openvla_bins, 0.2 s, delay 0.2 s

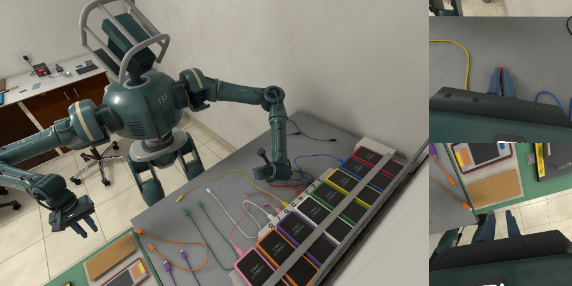R -417 292 715, 21 81 55, -82 45 -35, 23. L 204 120 957, -12 9 99, 95 -26 14, 6. Base. Camera 766, -10 -74 -66

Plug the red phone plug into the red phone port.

128 128 128 128 128 128 54 141 105 134 128 128 128 0 128 128 128
